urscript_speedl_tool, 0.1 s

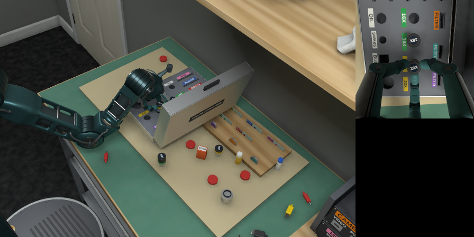R -52 950 921, 27 94 19, 14 16 -98, 23, tips 0 -22 152, 17 10 151, -16 9 152. Base. Camera 1900, 1 75 67, 100 -1 0

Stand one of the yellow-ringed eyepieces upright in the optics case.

speedl(in_tool([-0.007, 0.005, 0.022, 0.00, 0.00, 0.00]), a=5)
rq_move(240)
set_thumb([0.000, 0.000, 0.000])
set_index([0.000, 0.000, 0.000])
set_middle([0.000, 0.000, 0.000])
set_base([0.000, 0.000, 0.00])
